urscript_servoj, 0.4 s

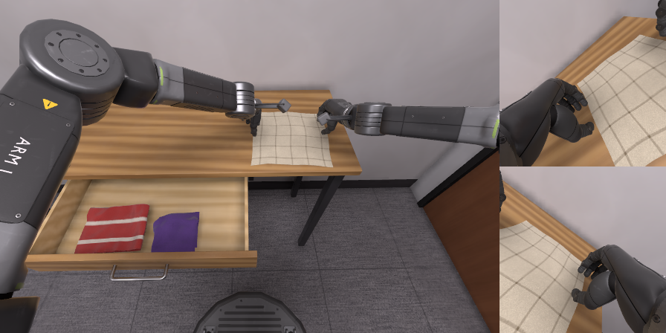R joints 98 44 -123 88 29 -28 89, 637 -238 890, 29 10 -95, 95 8 29, 32, tips 15 23 124, 21 70 125, 4 70 125, -13 71 122, -28 72 109. L joints 104 2 -132 69 68 -35 85, 631 -19 885, 7 -6 -100, -99 13 -8, 32, tips 15 -24 125, 21 -70 125, 4 -70 125, -12 -70 121, -28 -73 109. Torso joints 295. Base. Head 0 50. Camera 89 -2 1379, 61 0 -79, 0 -100 0
servoj([1.7116, 0.7681, -2.1459, 1.5356, 0.5044, -0.4939, 1.5620]) # right
rq_move(170) # right
set_thumb([0.015, 0.023, 0.124]) # right
set_index([0.021, 0.070, 0.125]) # right
set_middle([0.004, 0.070, 0.125]) # right
set_ring([-0.013, 0.071, 0.122]) # right
set_little([-0.028, 0.072, 0.109]) # right
servoj([1.8101, 0.0402, -2.3107, 1.2094, 1.1927, -0.6144, 1.4804]) # left
rq_move(170) # left
set_thumb([0.015, -0.024, 0.125]) # left
set_index([0.021, -0.070, 0.125]) # left
set_middle([0.004, -0.070, 0.125]) # left
set_ring([-0.012, -0.070, 0.121]) # left
set_little([-0.028, -0.073, 0.109]) # left
set_torso([0.295])
set_base([0.000, 0.000, 0.0000])
set_head([0.0002, 0.8721])

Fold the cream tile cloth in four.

servoj([1.7491, 0.6242, -2.2229, 1.3337, 1.1042, -0.5350, 1.1863]) # right
set_little([-0.028, 0.073, 0.109]) # right
servoj([1.6492, -0.0437, -2.1349, 0.9247, 1.2910, -0.7431, 1.2436]) # left
set_thumb([0.015, -0.023, 0.124]) # left
set_ring([-0.012, -0.071, 0.121]) # left
set_base([0.000, 0.000, -0.0001])
